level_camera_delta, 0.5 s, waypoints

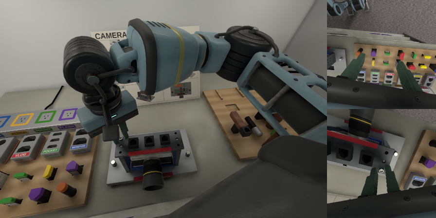R -116 320 202, 0 100 0, -80 0 -59, 17. L -350 197 12, 0 100 0, -100 0 -3, 70. Base. Head -27 47. Camera 467, 0 73 69, 100 0 0

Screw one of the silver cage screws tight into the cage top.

R500501500500412499500 L500500500 B500500500
